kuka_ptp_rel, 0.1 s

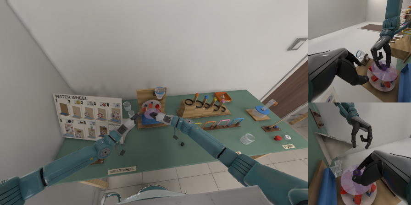R joints 23 22 -39 75 -42 30 37, 525 -44 904, 70 49 -53, -1 74 67, 10, tips 16 29 124, 15 63 125, 7 45 63. L joints 30 39 -69 96 -120 -29 134, 479 50 959, 80 -44 -40, -8 59 -80, 24, tips 16 -19 125, 15 -74 125, 6 -44 74. Torso joints 388. Base. Head -6 46. Camera 123 -8 1446, 69 -7 -72, -10 -99 0

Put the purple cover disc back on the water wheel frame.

R: PTP_REL {A1 0.46, A2 -0.29, A3 -0.01, A4 -0.72, A5 0.04, A6 0.27, A7 -0.04}
R: GRIP(0.0)
L: GRIP(24.3)
